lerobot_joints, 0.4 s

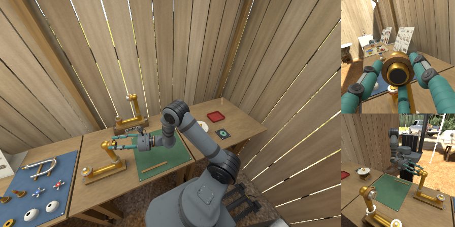R joints 69 -97 50 126 105 104 -61, 473 271 268, 33 94 -2, 82 -28 51, 54. Torso joints 824. Base. Camera 17 134 810, 69 -31 -66, -41 -91 0
{"j1.pos": 68.8, "j2.pos": -96.9, "j3.pos": 50.1, "j4.pos": 126.2, "j5.pos": 104.6, "j6.pos": 104.3, "j7.pos": -60.9, "grip.pos": 43, "t1.pos": 824.1, "forward.pos": 0.0, "left.pos": 0.0, "turn_left.pos": 0.0}

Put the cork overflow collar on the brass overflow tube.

{"j1.pos": 68.3, "j2.pos": -98.0, "j3.pos": 50.1, "j4.pos": 124.3, "j5.pos": 107.3, "j6.pos": 101.6, "j7.pos": -58.4, "grip.pos": 36, "t1.pos": 824.3, "forward.pos": 0.0, "left.pos": -0.1, "turn_left.pos": 0.0}
